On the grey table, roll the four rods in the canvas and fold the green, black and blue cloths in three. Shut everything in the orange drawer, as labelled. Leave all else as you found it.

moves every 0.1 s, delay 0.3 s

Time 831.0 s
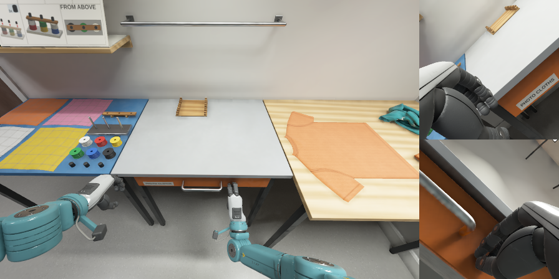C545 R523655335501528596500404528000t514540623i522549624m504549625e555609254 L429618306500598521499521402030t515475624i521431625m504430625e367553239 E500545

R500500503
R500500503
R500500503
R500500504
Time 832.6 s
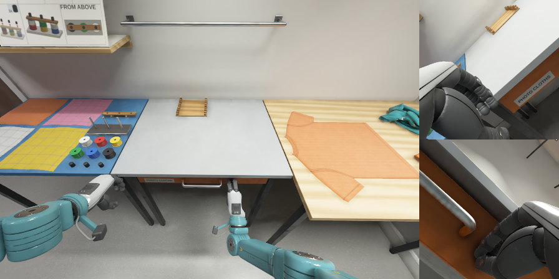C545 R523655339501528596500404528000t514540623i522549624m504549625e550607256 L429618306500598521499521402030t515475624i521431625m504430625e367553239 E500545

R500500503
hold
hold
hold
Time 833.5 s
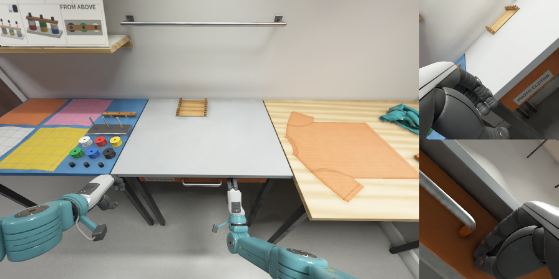C545 R523655340501528596500404528000t514540623i522549624m504549625e547606257 L429618306500598521499521402030t515475624i521431625m504430625e367553239 E500545

R500499503
hold
R500499503
hold
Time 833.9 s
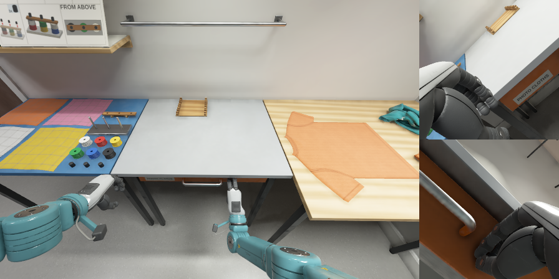C545 R523655341501528596500404528000t514540623i522549625m504549625e544605257 L429618306500598521499521402030t515475624i521431625m504430625e367553239 E500545

R500500503i500501501e497498501
Re496498501
R500500500
hold
R500500501
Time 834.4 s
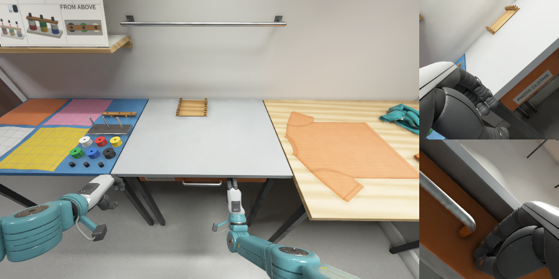C545 R523654341501528596500404528000t514540623i522548624m504549625e543605258 L429618306500598521499521402030t515475624i521431625m504430625e367553239 E500545

hold
hold
hold
R500500498e516504499 Lt500504500i500496500m500497500
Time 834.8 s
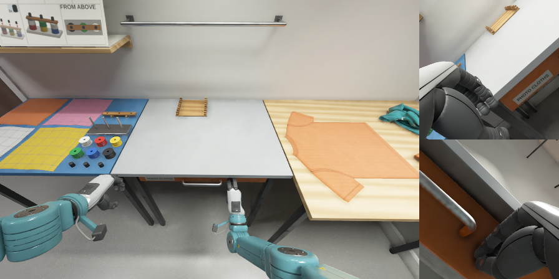C545 R523654341501527596500404528000t514540623i522548625m504549625e543605257 L429618306500598521499521402030t515475624i521431625m504430625e367553239 E500545

R500500493e528506498 Lt500509500i500490500m500491500
R501500490e525506496 Lt500514500i500486500m500486500
R500500490 Lt500512500i500489500
R500499490
R501499490m500501500 Lt501500500i500501500m500501500
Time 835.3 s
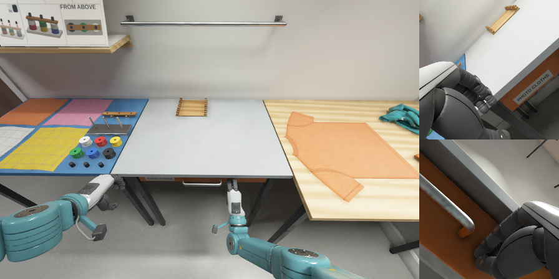C545 R523655339501528596500404528000t514540623i522550625m504549625e549606257 L429618306500598521499521402041t515481624i521425625m504425625e367553239 E500545

R501499490t500494501i501508501m500509501 L501500500t500504500i500496500m500496500
R500499490498500500500t500479502i501523503m500519502 L501500500t500509500i500491500m500491500
R500499489t501470501i501533501m500528501 L501500500t500515500i500485500m500485500
R501498489498500500500t501474500i499525499m500521500 L502500500t500517499i500484500m500483500
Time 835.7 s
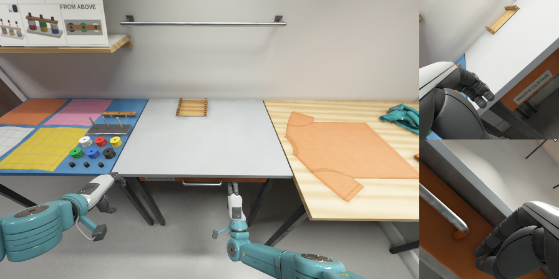C545 R523654335501528596500404528000t514540623i522550625m504550625e556608255 L429618306500598521499521402057t515489624i521417625m504417625e367553239 E500545

R501497489498499500500t500485499i498515498m500517499 L502500500i500490500
R501497489498499500500m500509499 L502500500i500495500m500493500
R501498489498500500500t500499500 Li500498500
R501498489498500500500i500500499m500502500 L501500500t500501500
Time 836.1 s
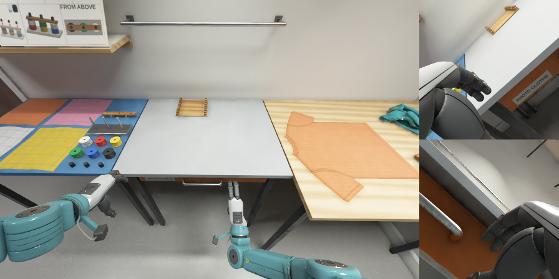C545 R523654330501531595500405531052t515512625i522581626m504577626e563609252 L430618306500598521499521402092t515507624i521399625m504400626e367554239 E500545

R501498489498500500500 L502500500
R501497489498500500500
R501497490498500500500 L502500500
R501497491498500500500t500498500i500503500m500503500
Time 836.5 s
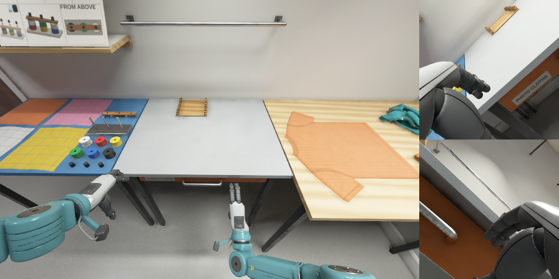C545 R523653325501534594500406534060t515509624i521584625m504584625e570609250 L430618306500598521499521402096t515511624i521397625m504396626e367554240 E500545

R501496493497500500500t500492500i500508500m500509500 L501500500
R501494494496500500500t500487500i500513500m500514500 L501500500
R502494495495500500500t500483499i500515500m500516500 L502500500
R501493496495500500500i500509500m500512500
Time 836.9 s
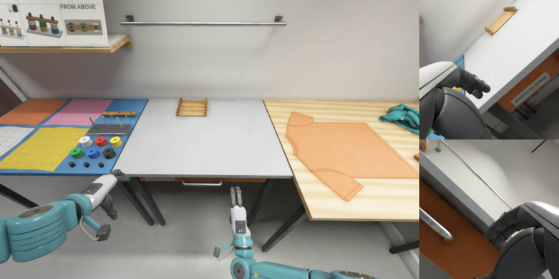C545 R524651321501538593500407538062t515508624i521586625m504586625e574609247 L431618306500598521499521402096t515511623i521398625m504396626e367555240 E500545

R502493496496500500500i500505500 L501500500
R502493496496500500500i500503500 L501500500
R501493496496500501500 L502500500
R501492496496500501500 L502500500
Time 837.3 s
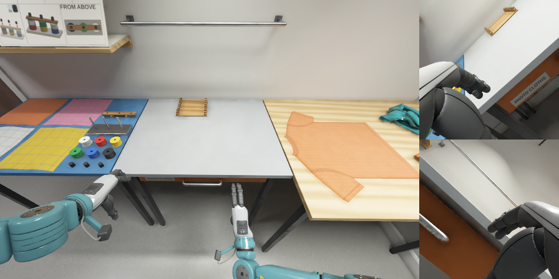C545 R524649318501544590500410544096t515491624i521602625m504603626e580609246 L432618306500598521499521402096t515511623i521398625m504396626e368556241 E500545

R501492496495500500500 L502500500
R502493496495500499500
R502493496496500500500 L501500500
R502492496496500500500 L501500500
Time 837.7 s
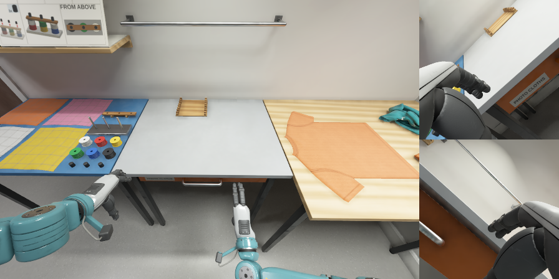C545 R525646316501550586501414550096t515490623i521602625m504604626e585607245 L432618306500598521499521402096t515511624i521398625m504396626e368556241 E500545

R501492496496500500500e509496501 L502500500
R501493496496500500500
R501493496495500500500 L501500500
R501493496495500500500 L502500500
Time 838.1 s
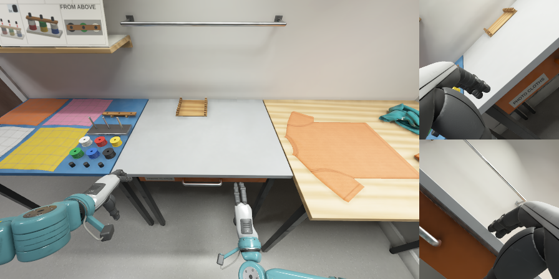C545 R526643314501556583500417556096t515490623i521602625m504604626e589606243 L433618306500598521499521402096t515511624i521398625m504396626e368557241 E500545

R502493496496500500500
R502494496496500500500 L501500500
R501496498 L501500500
hold
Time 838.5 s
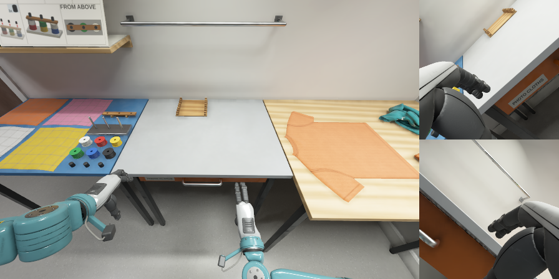C545 R526640313501562579500421562096t515490623i521602625m504604626e592605243 L434618306500598521499521402096t515511624i521398625m504396626e368557242 E500545

hold
hold
hold
hold
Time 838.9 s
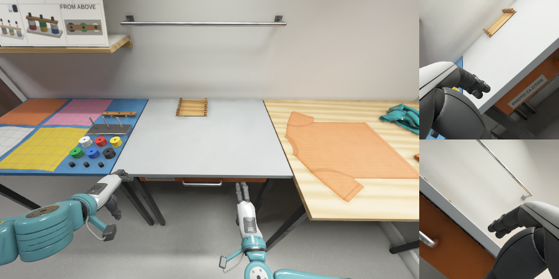C545 R527639312501564577500423564096t515490623i521602625m504604626e594604243 L434618306500598521499521402096t515511624i521398625m504396626e368558242 E500545

hold
hold
hold
hold
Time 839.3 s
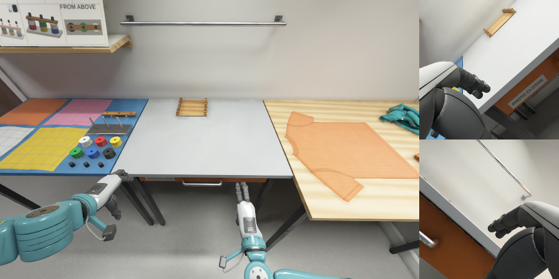C545 R527639312501564577500423564096t515490623i521602625m504604626e594604243 L434618306500598521499521402096t515511624i521398625m504396626e368558242 E500545

hold
hold
hold
hold
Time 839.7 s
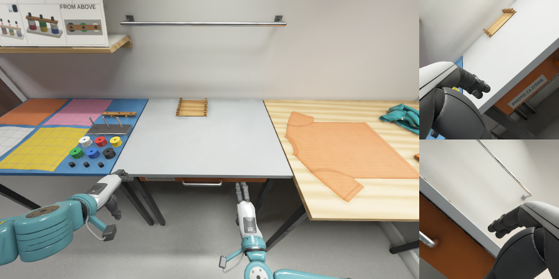C545 R527639312501564577500423564096t515490623i521602625m504604626e594604243 L434618306500598521499521402096t515511624i521398625m504396626e368558242 E500545

done
